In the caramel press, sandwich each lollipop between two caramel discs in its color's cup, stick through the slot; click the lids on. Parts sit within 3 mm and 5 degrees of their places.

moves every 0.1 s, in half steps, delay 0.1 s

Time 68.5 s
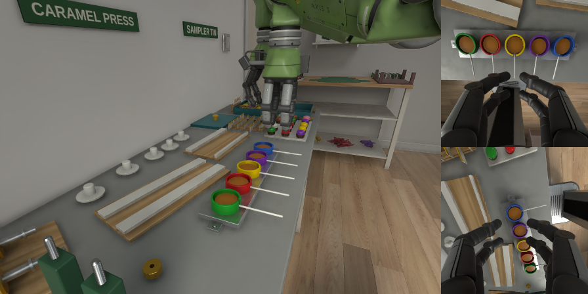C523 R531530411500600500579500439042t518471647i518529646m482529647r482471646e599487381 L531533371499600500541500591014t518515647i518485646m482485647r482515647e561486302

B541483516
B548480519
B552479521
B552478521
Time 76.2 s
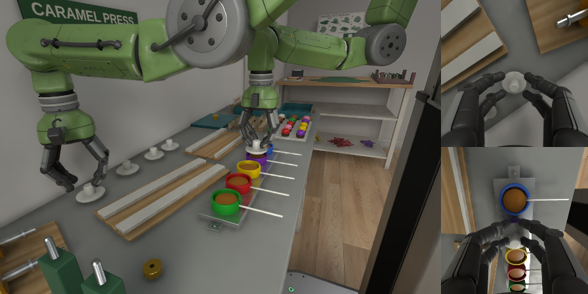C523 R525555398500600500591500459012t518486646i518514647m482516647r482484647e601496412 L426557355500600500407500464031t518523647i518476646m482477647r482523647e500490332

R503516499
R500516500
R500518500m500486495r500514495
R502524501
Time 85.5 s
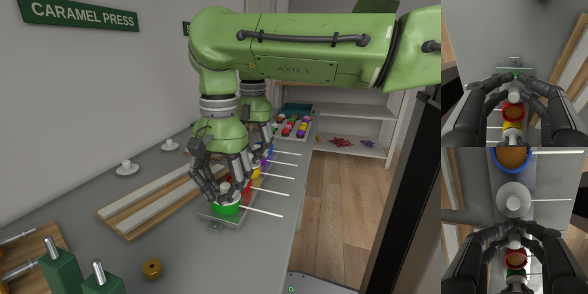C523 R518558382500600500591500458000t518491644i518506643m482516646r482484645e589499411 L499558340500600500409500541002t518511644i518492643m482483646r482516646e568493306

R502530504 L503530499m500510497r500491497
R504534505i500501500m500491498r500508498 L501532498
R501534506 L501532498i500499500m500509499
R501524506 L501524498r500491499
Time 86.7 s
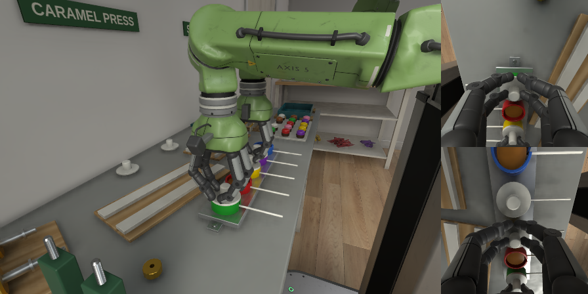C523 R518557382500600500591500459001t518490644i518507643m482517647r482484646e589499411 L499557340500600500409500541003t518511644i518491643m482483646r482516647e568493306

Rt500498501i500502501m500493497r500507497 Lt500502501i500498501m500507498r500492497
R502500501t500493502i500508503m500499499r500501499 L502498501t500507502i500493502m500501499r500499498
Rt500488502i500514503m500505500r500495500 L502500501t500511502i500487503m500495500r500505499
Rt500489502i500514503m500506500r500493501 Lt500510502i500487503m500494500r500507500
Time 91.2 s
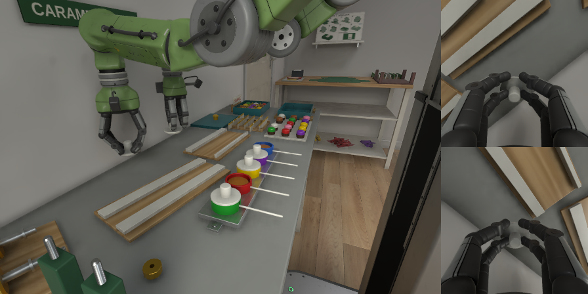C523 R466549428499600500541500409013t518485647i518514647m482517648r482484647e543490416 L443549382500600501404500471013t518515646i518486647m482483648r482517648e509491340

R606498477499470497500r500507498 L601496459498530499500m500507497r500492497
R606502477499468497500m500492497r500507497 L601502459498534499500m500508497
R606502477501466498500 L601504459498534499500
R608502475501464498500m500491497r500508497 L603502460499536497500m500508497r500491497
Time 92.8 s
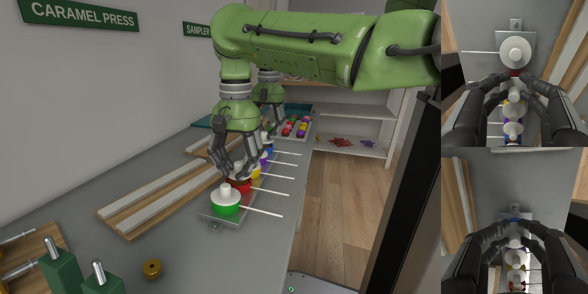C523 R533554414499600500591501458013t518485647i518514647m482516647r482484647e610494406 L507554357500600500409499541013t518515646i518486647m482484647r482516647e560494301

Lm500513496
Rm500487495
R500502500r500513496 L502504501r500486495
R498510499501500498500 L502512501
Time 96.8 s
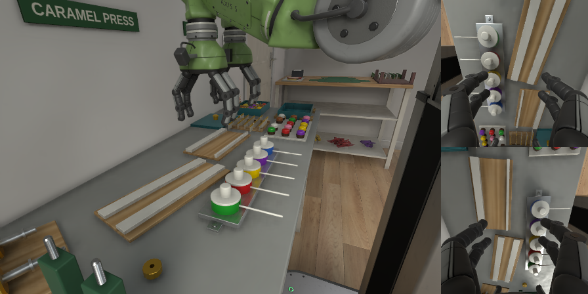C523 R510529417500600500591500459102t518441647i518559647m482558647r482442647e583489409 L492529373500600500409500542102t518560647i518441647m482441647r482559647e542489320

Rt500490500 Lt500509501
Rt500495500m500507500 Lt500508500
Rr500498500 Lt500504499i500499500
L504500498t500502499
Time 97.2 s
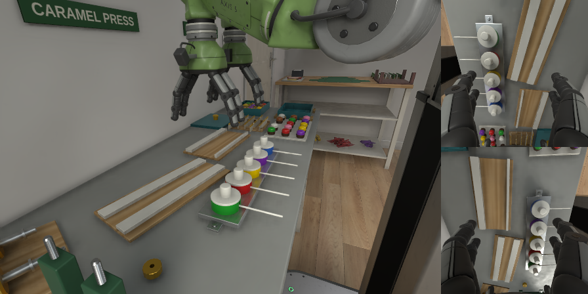C523 R510529417500600500591500459126t518427647i518574646m482574646r482427646e583489409 L492529373500600500409500542126t518572648i518426647m482426647r482574647e542489319

hold
hold
hold
hold
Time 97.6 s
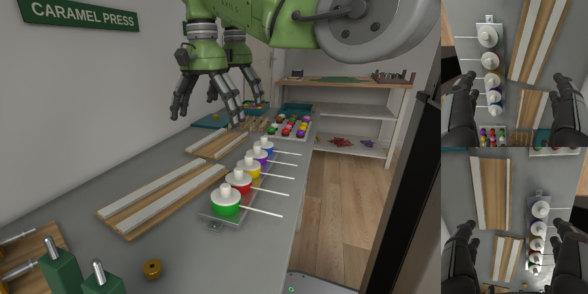C523 R510529417500600500591500459126t518426647i518574646m482574647r482426646e583489409 L492529373500600500409500542126t518574647i518426647m482426647r482574647e542489319

hold
hold
hold
hold
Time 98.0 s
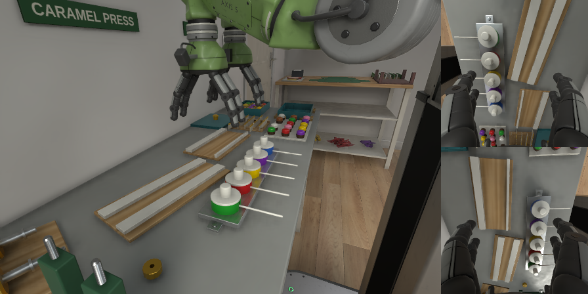C523 R510529417500600500591500459126t518426647i518574646m482574647r482426646e583489409 L492529373500600500409500542126t518574647i518426647m482426647r482574647e542489319

hold
hold
hold
hold
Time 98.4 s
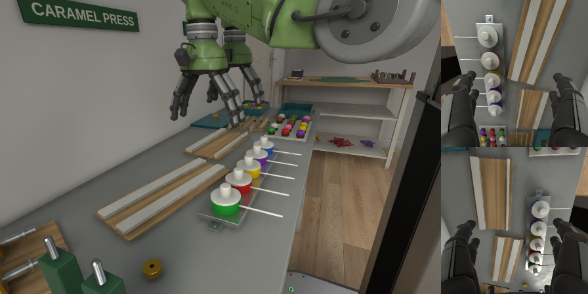C523 R510529417500600500591500459126t518426647i518574646m482574647r482426646e583489409 L492529373500600500409500542126t518574647i518426647m482426647r482574647e542489319

done
